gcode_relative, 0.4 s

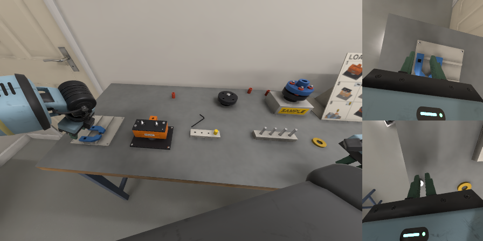R 214 -537 59, 1 0 -100, 98 -17 1, 13. L 578 308 64, 18 52 -84, 94 -33 0, 38. Base. Head -14 47. Camera 193 -19 446, 66 -16 -73, -24 -97 0

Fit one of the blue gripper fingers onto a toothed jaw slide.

T1 G91 G1 X-13.6 Y-27.0 Z-4.7 A0.0 B0.0 C7.2 S13.4
